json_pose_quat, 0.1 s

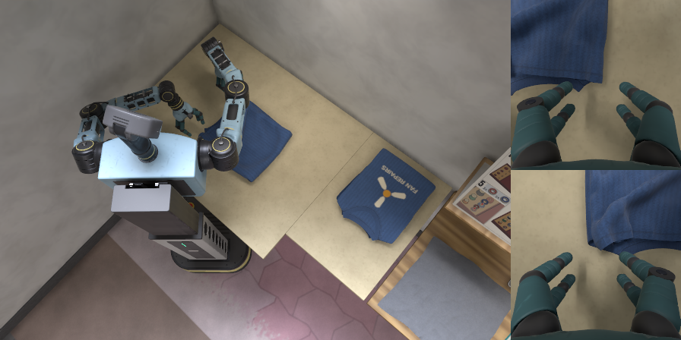R 544 -205 84, -29 -29 -91, -72 70 0, 63, tips 18 -40 131, 19 40 131, -19 40 131, -19 -40 131. L 347 -33 80, -28 -29 -91, -72 70 0, 63, tips 19 40 131, 19 -40 131, -19 -40 131, -19 40 131. Base. Camera -432 -468 1700, 33 9 -94, 1 -100 -9
{"right": {"position": [0.544, -0.205, 0.084], "rotation": [0.192, 0.381, -0.901, 0.080], "gripper": 0.063, "thumb": [0.018, -0.040, 0.131], "index": [0.019, 0.040, 0.131], "middle": [-0.019, 0.040, 0.131], "ring": [-0.019, -0.040, 0.131]}, "left": {"position": [0.347, -0.033, 0.080], "rotation": [0.191, 0.382, -0.900, 0.082], "gripper": 0.063, "thumb": [0.019, 0.040, 0.131], "index": [0.019, -0.040, 0.131], "middle": [-0.019, -0.040, 0.131], "ring": [-0.019, 0.040, 0.131]}, "base": [0.000, 0.000, 0.000]}

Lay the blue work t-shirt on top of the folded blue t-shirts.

{"right": {"position": [0.537, -0.206, 0.087], "rotation": [0.182, 0.339, -0.920, 0.078], "gripper": 0.053, "thumb": [0.018, -0.036, 0.131], "index": [0.019, 0.035, 0.131], "middle": [-0.019, 0.035, 0.131], "ring": [-0.019, -0.035, 0.131]}, "left": {"position": [0.347, -0.036, 0.079], "rotation": [0.185, 0.340, -0.919, 0.077], "index": [0.019, -0.039, 0.131], "middle": [-0.019, -0.039, 0.131]}}
